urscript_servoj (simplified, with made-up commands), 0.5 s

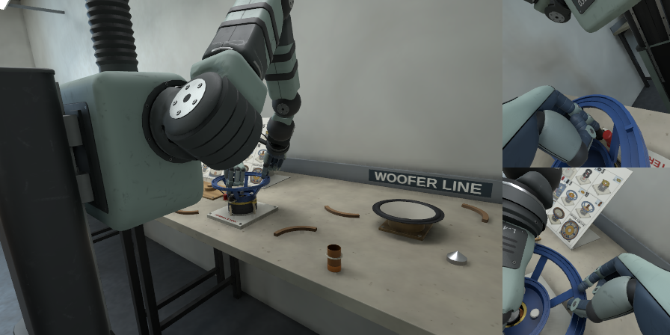R joints 139 -11 17 113 -19 14 9, 475 52 122, -14 40 -91, 94 35 1, 6, tips 13 26 105, 13 52 105, 5 37 62, -8 34 55. L joints 114 32 37 100 6 -62 -110, 360 95 89, -40 -14 -91, 41 85 -31, 0, tips 18 -37 68, 15 -40 105, 5 -37 62, -9 -34 56. Torso joints 742. Base. Camera -172 -507 351, 70 67 -23, 68 -73 -7
right: servoj([2.4332, -0.1957, 0.2916, 1.9679, -0.3238, 0.2386, 0.1542])
right: rq_move(236)
right: set_thumb([0.013, 0.026, 0.105])
right: set_index([0.013, 0.052, 0.105])
right: set_middle([0.005, 0.037, 0.062])
right: set_ring([-0.008, 0.034, 0.055])
left: servoj([1.9828, 0.5594, 0.6542, 1.7530, 0.1083, -1.0820, -1.9208])
left: rq_move(255)
left: set_thumb([0.018, -0.037, 0.068])
left: set_index([0.015, -0.040, 0.105])
left: set_middle([0.005, -0.037, 0.062])
left: set_ring([-0.009, -0.034, 0.056])
set_torso([0.742])
set_base([0.000, 0.000, 0.0000])

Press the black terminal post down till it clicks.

right: servoj([2.4271, -0.1953, 0.2895, 1.9581, -0.3241, 0.2323, 0.1545])
right: rq_move(235)
right: set_thumb([0.013, 0.027, 0.105])
right: set_index([0.012, 0.054, 0.105])
right: set_ring([-0.008, 0.034, 0.056])
left: servoj([1.9505, 0.5432, 0.6429, 1.7245, 0.0959, -1.0794, -1.9371])
left: set_index([0.015, -0.041, 0.105])
left: set_ring([-0.009, -0.033, 0.056])
set_base([0.000, 0.000, -0.0002])
